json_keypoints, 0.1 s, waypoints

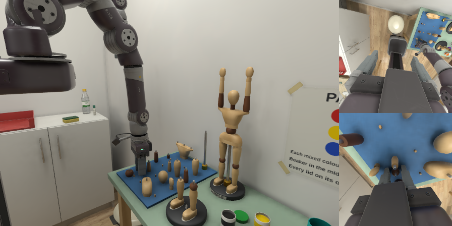R 342 -152 22, 0 0 -100, -21 -98 0, 33. L 401 104 490, 0 0 -100, 0 -100 0, 94. Base. Camera 24 -757 400, 60 77 -21, 79 -61 0
{"right": {"points": [342.0, -151.7, 141.8, 347.5, -126.1, 21.8, 336.1, -178.0, 21.9]}, "left": {"points": [400.8, 104.0, 610.2, 400.6, 47.1, 490.2, 400.6, 161.1, 490.2]}, "base": [0.0, 0.0, 0.000]}

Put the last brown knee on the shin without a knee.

{"right": {"points": [341.7, -151.4, 143.0, 344.0, -142.3, 22.9, 339.6, -162.0, 23.0]}, "left": {"points": [400.8, 103.8, 610.1, 400.7, 46.8, 490.1, 400.7, 160.8, 490.2]}, "base": [0.7, 0.8, 0.000]}
